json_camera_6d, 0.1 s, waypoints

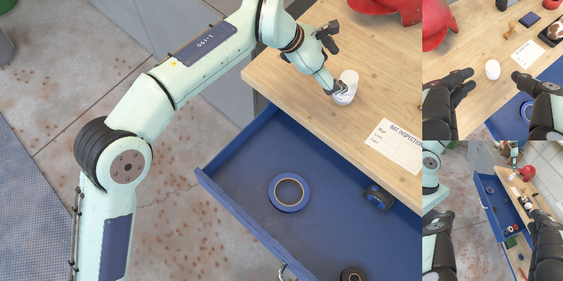R 209 530 400, 5 -51 86, 83 -46 -32, 152, tips 0 -92 177, 15 90 178, -15 90 178. L 282 -166 889, 69 20 70, 18 89 -42, 76, tips 0 51 177, 15 -48 178, -15 -48 178. Camera 1078, -12 -40 -91
{"right": {"position": [0.209, 0.530, 0.400], "rotation": [-0.553, -0.732, -0.397, 0.831, -0.455, -0.319], "gripper": 0.152, "thumb": [0.000, -0.092, 0.177], "index": [0.015, 0.090, 0.178], "middle": [-0.015, 0.090, 0.178]}, "left": {"position": [0.282, -0.166, 0.889], "rotation": [0.705, -0.414, -0.575, 0.175, 0.888, -0.424], "gripper": 0.076, "thumb": [0.000, 0.051, 0.177], "index": [0.015, -0.048, 0.178], "middle": [-0.015, -0.048, 0.178]}}

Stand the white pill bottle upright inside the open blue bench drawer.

{"right": {"position": [0.208, 0.530, 0.399], "rotation": [-0.554, -0.731, -0.398, 0.831, -0.458, -0.317], "gripper": 0.152, "thumb": [0.000, -0.092, 0.177], "index": [0.015, 0.090, 0.178], "middle": [-0.015, 0.090, 0.178]}, "left": {"position": [0.288, -0.163, 0.896], "rotation": [0.700, -0.421, -0.577, 0.185, 0.887, -0.423], "gripper": 0.071, "thumb": [0.000, 0.047, 0.177], "index": [0.015, -0.045, 0.178], "middle": [-0.015, -0.045, 0.178]}}
